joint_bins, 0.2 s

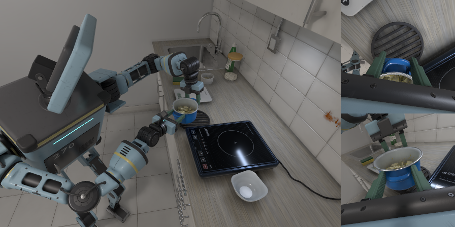R joints 93 -18 -79 78 -119 18 3, 375 388 133, 1 99 -11, 100 -1 0, 53. L joints 126 95 -80 112 -89 101 106, 378 535 120, 14 5 -99, 99 -1 14, 52. Torso joints 403. Camera 778 -220 753, -45 62 -64, 81 59 0

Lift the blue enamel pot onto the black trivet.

128 128 128 128 128 128 128 101 128 128 128 128 128 128 128 98 128
